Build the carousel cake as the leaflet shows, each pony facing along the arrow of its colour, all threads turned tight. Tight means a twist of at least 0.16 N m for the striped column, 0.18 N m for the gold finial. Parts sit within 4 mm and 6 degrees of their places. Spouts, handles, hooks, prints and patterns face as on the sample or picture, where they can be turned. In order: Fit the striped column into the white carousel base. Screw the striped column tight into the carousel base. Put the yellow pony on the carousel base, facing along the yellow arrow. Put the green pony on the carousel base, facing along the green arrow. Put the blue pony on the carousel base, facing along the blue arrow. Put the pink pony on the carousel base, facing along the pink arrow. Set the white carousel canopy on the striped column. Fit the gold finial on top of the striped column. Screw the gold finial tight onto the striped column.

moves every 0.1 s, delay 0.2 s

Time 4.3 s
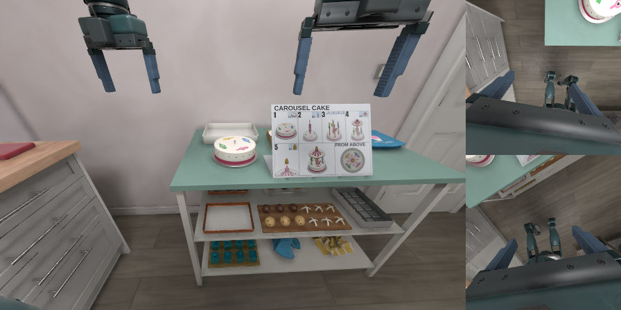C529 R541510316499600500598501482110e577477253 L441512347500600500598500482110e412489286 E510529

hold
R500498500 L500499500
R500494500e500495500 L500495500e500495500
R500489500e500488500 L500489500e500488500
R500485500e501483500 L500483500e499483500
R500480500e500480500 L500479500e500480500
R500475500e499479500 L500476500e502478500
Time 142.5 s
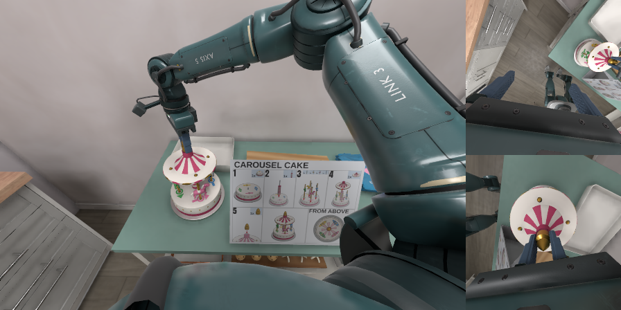C541 R464578346499600500465500594025e531501319 L386508299500600500593500538110e395485232 E478541

R500505499499521499500
hold
hold
R500505499499499499510
hold
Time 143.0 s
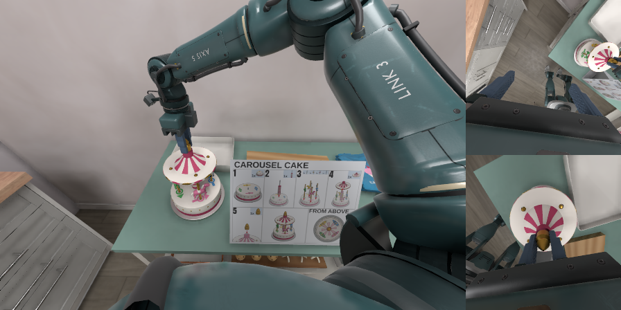C541 R464578345499600500515500599025e530499317 L386508299500600500593500538110e395485232 E478541

hold
hold
R500501501500496500500
R500499501500476500500
R500497501499455500500
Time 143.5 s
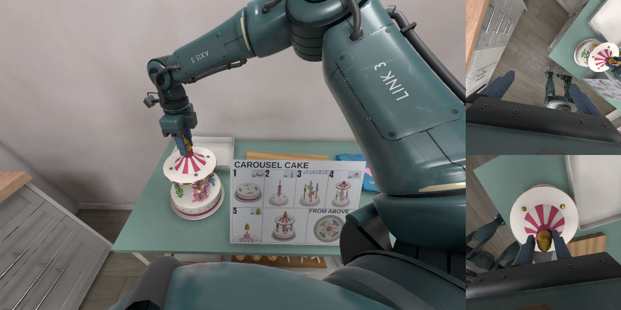C541 R464578345500600499514500599035e529499317 L386508299500600500593500538110e395485232 E478541

R500498501499446500500
R500499500500445501500
R500500500500445501500e505508506
R500500500499444500500
R500500500499444500500
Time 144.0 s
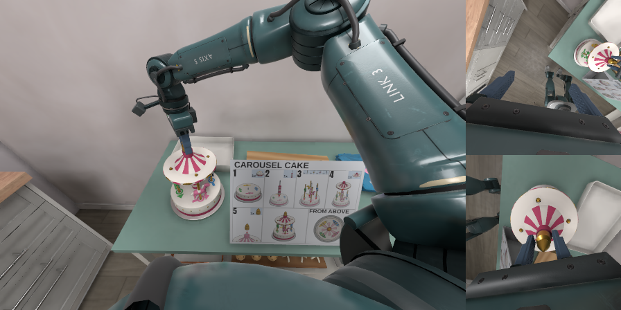C541 R464578345500600500434500576035e533504321 L386508299500600500593500538110e395485231 E478541

R500500500500445501500
R500500500500445501500
R500500500500444500500
R500501500500444500500e502507504
R500500500499445500500
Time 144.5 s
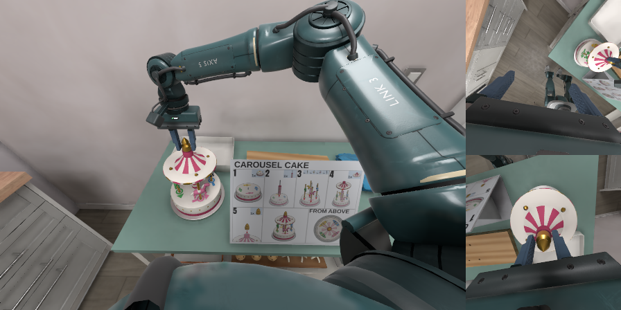C541 R464577345500600500402500480035e535510324 L386508299500600500593500538110e395485231 E478541

R500500500499445500500
R500500501499444500500
R500500500499444501500
R500500500500445501500
R500501500500445500500e501505502
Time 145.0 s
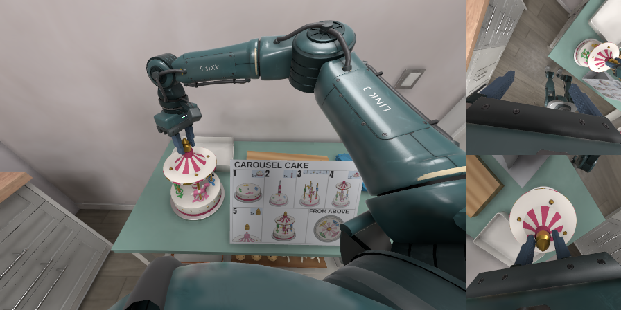C541 R464578345501600499468499405035e536515327 L386508299500600500593500538110e395485231 E478541

R500500500499445500500
R500500500499444500500
R500500500500444501500
R500500500499444501500
R500500500499445500500e500505501
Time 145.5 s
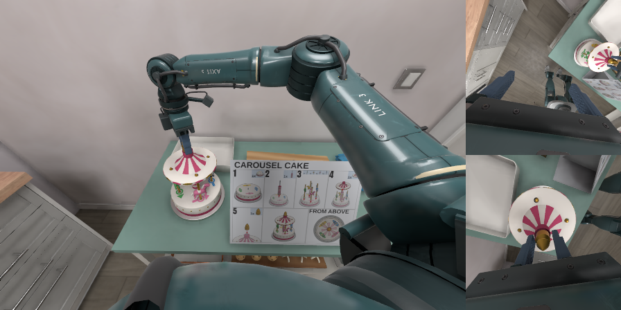C541 R464578345500600499566499425035e537519328 L386508299500600500593500538110e395485231 E478541

R500500500500445500500
R500500500500444500500
R500501500499444500500
R500500500499445500500
R500500500500444501500e501503501
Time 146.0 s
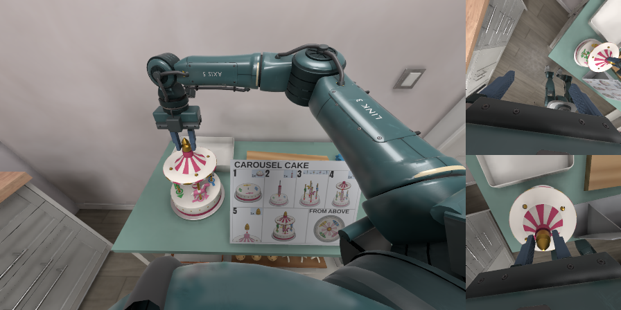C541 R464578345500600499598500519035e537523329 L386508298500600500593500538110e395485231 E478541

R500500500500448501486
R500500500500468500500
hold
hold
R500500500500504500500
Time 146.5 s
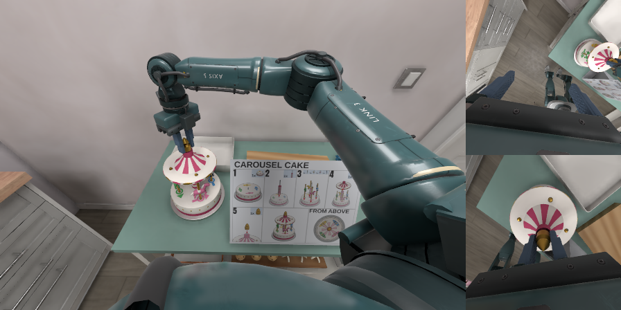C541 R464577345500600500554500584026e537524330 L386508299500600500593500538110e395485231 E478541

R500500500500523500500
R500500500500544499500
R500500500500553499500
R500501500500555499500e499492498
R500501500501556499500
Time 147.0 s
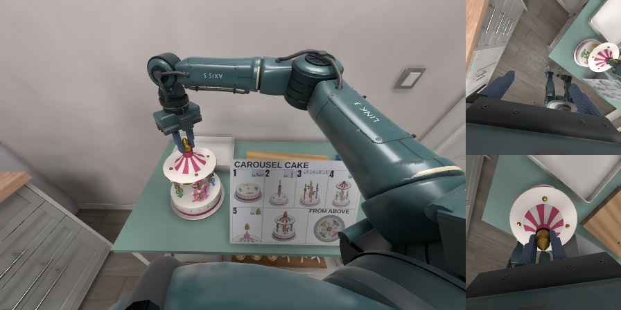C541 R464577345500600499585500553026e538523329 L386508299500600500593500538110e395485231 E478541

R500503500501556499500
R500504500500555499500
R501505500500556499500
R501505500500555498500
R501505500500555498500
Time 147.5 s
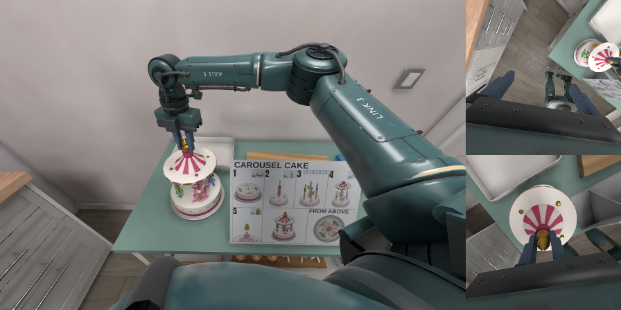C541 R464578345499600499589501454026e538520329 L386508299500600500593500538110e395485231 E478541

R501505500500556498500e496493497
R501505500500556498500e497491496
R501505500500555498500e498492496
R501505500500555498500
R501505499500556499500
